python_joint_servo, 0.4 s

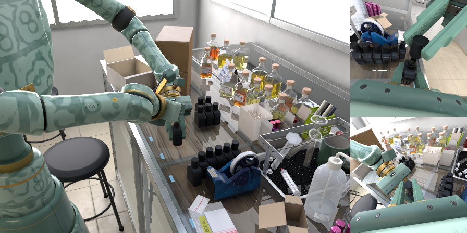R joints 55 -3 -79 56 -88 36 -65, 466 210 170, 8 87 -49, 99 -11 -3, 19. L joints 28 50 -60 84 131 -26 104, 468 206 86, 48 -71 -51, -83 -56 0, 27. Torso joints 493. Camera 771 -468 590, -36 78 -51, 91 42 0
right.servo_j([0.965, -0.050, -1.384, 0.974, -1.534, 0.622, -1.132])
right.gripper.move(0.019)
left.servo_j([0.488, 0.877, -1.045, 1.467, 2.286, -0.449, 1.815])
left.gripper.move(0.027)
torso.move(0.493)

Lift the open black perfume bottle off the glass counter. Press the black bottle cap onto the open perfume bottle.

right.servo_j([0.941, -0.124, -1.317, 0.778, -1.416, 0.772, -1.306])
right.gripper.move(0.000)
left.servo_j([0.488, 0.877, -1.046, 1.468, 2.285, -0.449, 1.816])
left.gripper.move(0.016)
